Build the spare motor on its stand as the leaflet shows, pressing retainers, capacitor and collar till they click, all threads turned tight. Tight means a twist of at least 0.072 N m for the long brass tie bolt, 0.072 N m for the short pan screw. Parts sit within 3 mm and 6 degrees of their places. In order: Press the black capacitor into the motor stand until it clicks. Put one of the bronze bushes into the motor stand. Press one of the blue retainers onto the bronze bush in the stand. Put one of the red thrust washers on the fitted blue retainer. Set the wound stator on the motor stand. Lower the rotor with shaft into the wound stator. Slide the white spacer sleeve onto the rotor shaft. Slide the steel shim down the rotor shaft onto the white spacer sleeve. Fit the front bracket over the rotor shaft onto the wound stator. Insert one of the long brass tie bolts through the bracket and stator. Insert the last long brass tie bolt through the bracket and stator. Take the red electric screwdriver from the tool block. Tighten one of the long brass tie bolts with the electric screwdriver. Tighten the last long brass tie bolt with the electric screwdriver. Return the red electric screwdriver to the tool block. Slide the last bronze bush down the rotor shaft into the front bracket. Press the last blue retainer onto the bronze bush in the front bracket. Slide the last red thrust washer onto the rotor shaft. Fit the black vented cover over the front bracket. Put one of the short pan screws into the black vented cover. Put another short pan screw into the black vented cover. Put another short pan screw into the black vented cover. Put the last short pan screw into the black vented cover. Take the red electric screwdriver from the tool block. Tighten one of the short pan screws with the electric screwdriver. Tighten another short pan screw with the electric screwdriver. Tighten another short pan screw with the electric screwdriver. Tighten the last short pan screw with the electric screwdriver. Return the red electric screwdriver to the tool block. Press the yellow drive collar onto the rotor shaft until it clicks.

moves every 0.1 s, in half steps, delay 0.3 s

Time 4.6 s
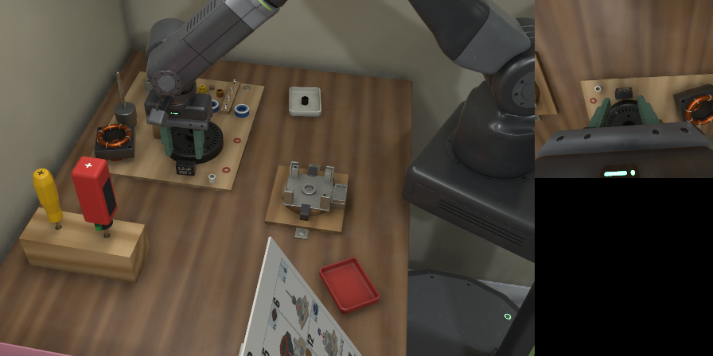C544 R461692463500600500401500513048e520562450

R502520499
R500538500500498503500
R500536500
R503520500
R504510499
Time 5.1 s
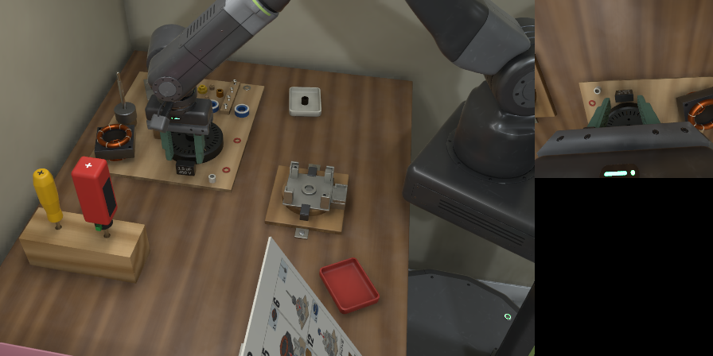C544 R461696463500600500401500512048e517565450

hold
hold
R501496502500500500479
hold
hold
hold
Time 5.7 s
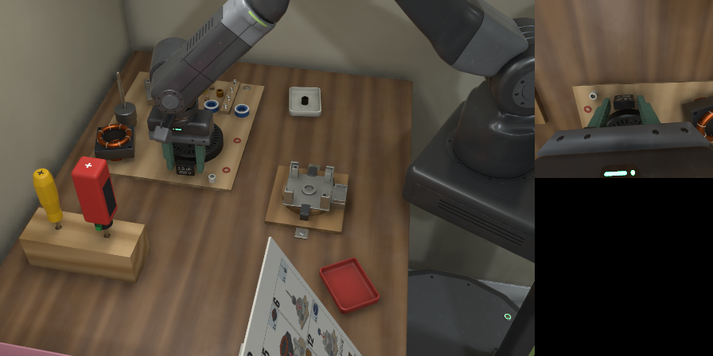C544 R461699463500600500401500512048e516567450

hold
hold
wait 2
R506470498
R515444497500502500500
R534440493500512500500
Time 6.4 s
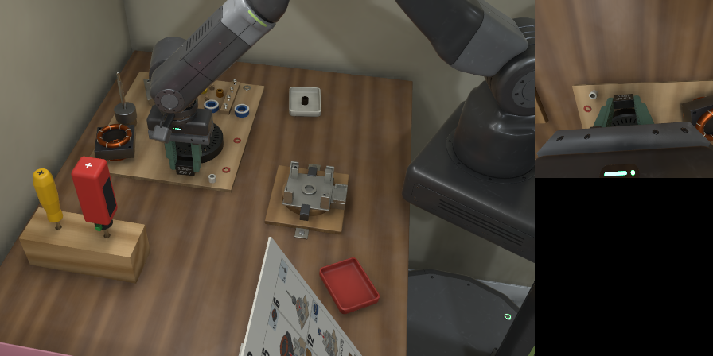C544 R461699463500600500401500512035e516567450

R551454488500524500500
R564470486500542500500
R574484484499556498500
R586490480499560498500
R597492477500560500500
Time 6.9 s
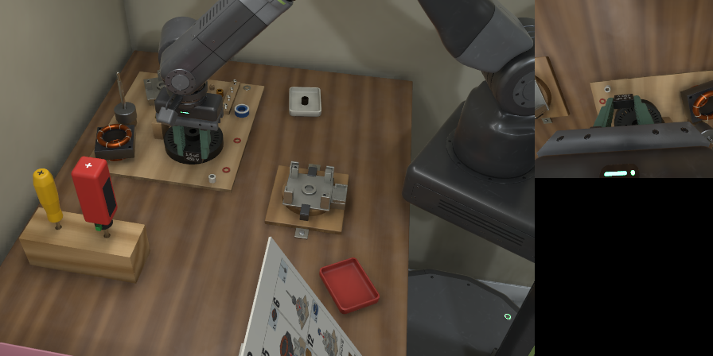C544 R469687461499600500403499525035e527555449

R599492476500562500500
R599490476499562498500
R600492478499562498500
R600492478500562500500
R600492478500562500500
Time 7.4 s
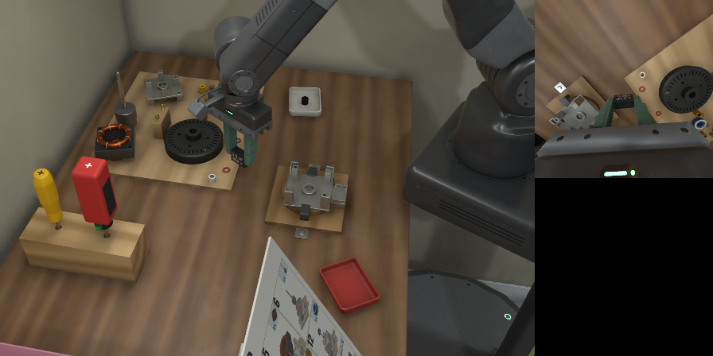C544 R493685455499600500433499574035e539545445

R597492477499562498500
R586494480499562498500
R576498482500558500500
R568510485500546500500
R558522488497530500500
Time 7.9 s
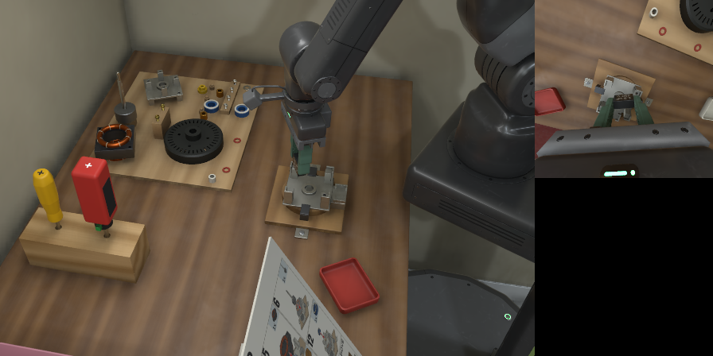C544 R520683449500600500486500599035e553538440

R537530493497514500500
R516532498500504500500
R504522499
hold
hold
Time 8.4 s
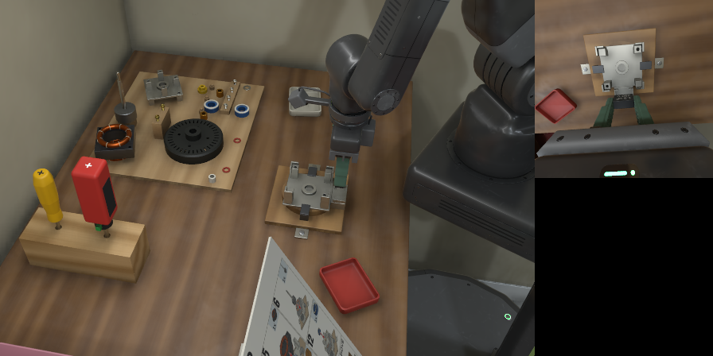C544 R534688445500600500517500599035e550540434

hold
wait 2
R500500503
hold
hold
R500500500
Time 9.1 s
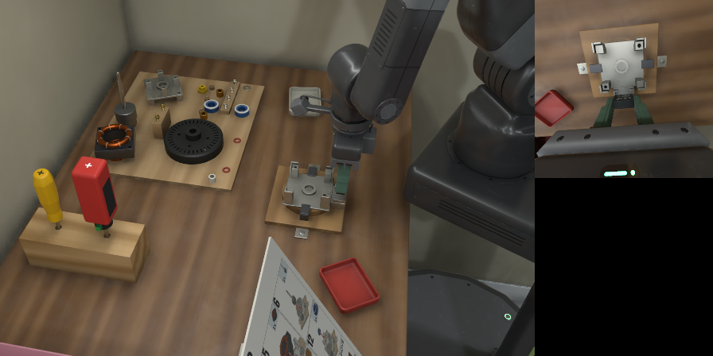C544 R534690445500600500517500599035e548541434

hold
R501502502
R503510500
R503518500
R501514502
R501508502
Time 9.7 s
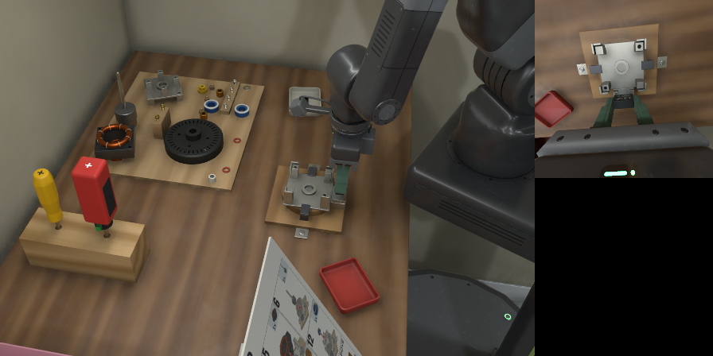C544 R534691445500600500517500599035e547542433

R502508499
R502510499
hold
hold
R503500500
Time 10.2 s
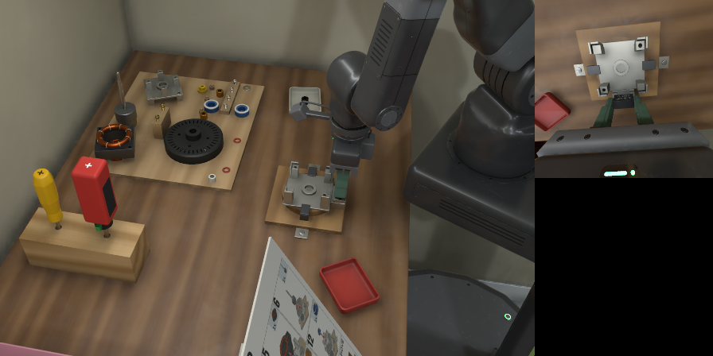C544 R534693445499600501517499599035e544544432

R503494500
R500492500
hold
hold
hold
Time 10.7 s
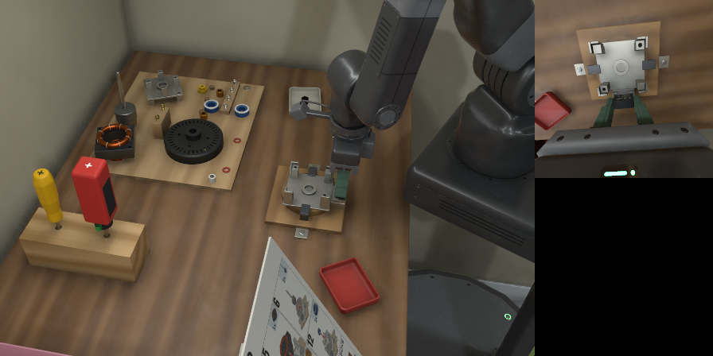C544 R534693445500600500517500599035e546543432

R501502502
R503506500500502500500
R501506502
R501506502
R500508500
R503508500
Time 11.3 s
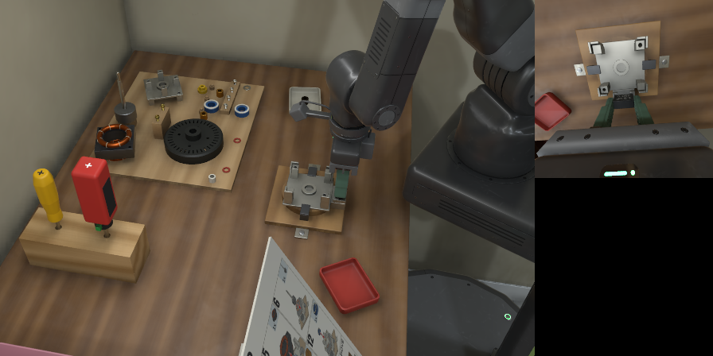C544 R534693445500600500518500598035e544544432

hold
hold
hold
R500508500
R500512500
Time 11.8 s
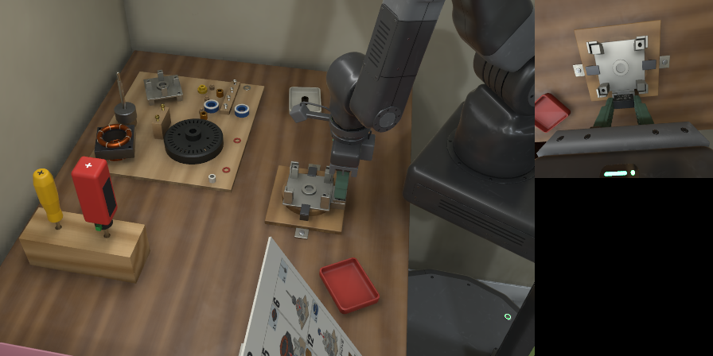C544 R534694445500600500518500598035e544544432

R500514500
R502516499
R503512500
R503516500
hold
hold
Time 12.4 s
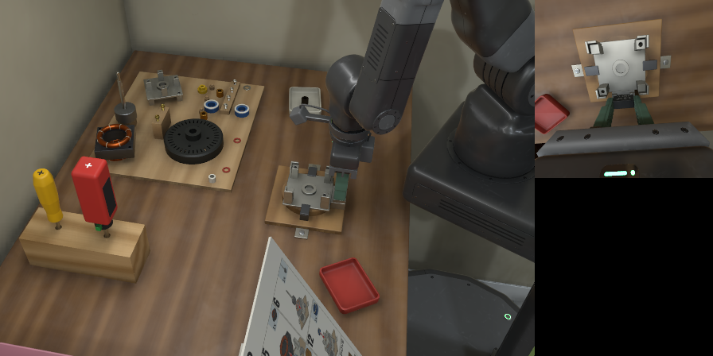C544 R534695445499600500518500598035e542546431

hold
R502510499
R503502500
R503498500
R503496500
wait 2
